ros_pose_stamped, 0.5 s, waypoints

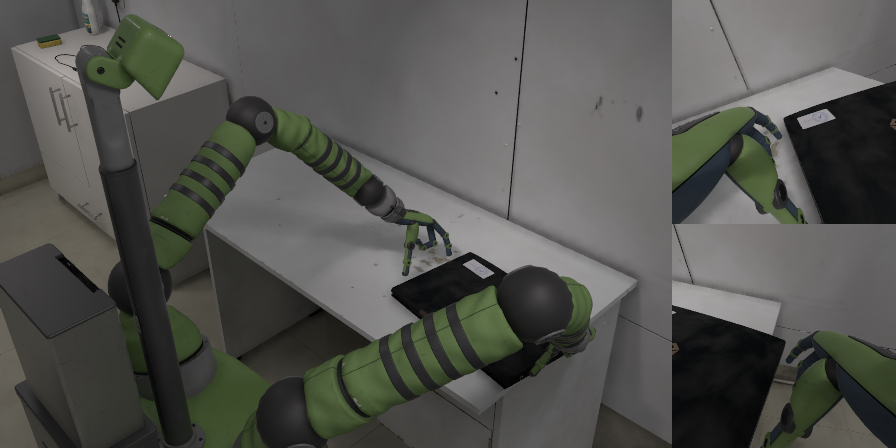R 697 -302 34, 6 34 -94, 99 -16 1, 85, tips 15 -28 141, 15 110 144, 6 33 81. L 762 126 36, -3 -34 -94, -99 15 -2, 85, tips 15 28 141, 15 -110 144, 6 -34 81. Camera -407 -913 1158, 54 64 -54, 74 -67 -5
right_pose: {position: {x: 0.6974, y: -0.3023, z: 0.0340}, orientation: {x: -0.749, y: -0.639, z: -0.136, w: 0.109}}
right_gripper: {position: 0.0846}
right_thumb: {thumb_x: 0.0151, thumb_y: -0.0277, thumb_z: 0.1408}
right_index: {index_x: 0.0150, index_y: 0.1103, index_z: 0.1438}
right_middle: {middle_x: 0.0063, middle_y: 0.0334, middle_z: 0.0812}
left_pose: {position: {x: 0.7624, y: 0.1258, z: 0.0358}, orientation: {x: 0.643, y: -0.746, z: 0.120, w: 0.125}}
left_gripper: {position: 0.0847}
left_thumb: {thumb_x: 0.0151, thumb_y: 0.0277, thumb_z: 0.1408}
left_index: {index_x: 0.0150, index_y: -0.1103, index_z: 0.1438}
left_middle: {middle_x: 0.0064, middle_y: -0.0337, middle_z: 0.0810}

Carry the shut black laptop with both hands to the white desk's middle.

right_pose: {position: {x: 0.6977, y: -0.3002, z: 0.0197}, orientation: {x: -0.747, y: -0.642, z: -0.136, w: 0.110}}
right_index: {index_x: 0.0154, index_y: 0.1103, index_z: 0.1438}
right_middle: {middle_x: 0.0063, middle_y: 0.0333, middle_z: 0.0811}
left_pose: {position: {x: 0.7623, y: 0.1235, z: 0.0215}, orientation: {x: 0.643, y: -0.746, z: 0.120, w: 0.126}}
left_gripper: {position: 0.0848}
left_thumb: {thumb_x: 0.0151, thumb_y: 0.0275, thumb_z: 0.1409}
left_index: {index_x: 0.0154, index_y: -0.1103, index_z: 0.1438}
left_middle: {middle_x: 0.0064, middle_y: -0.0337, middle_z: 0.0808}
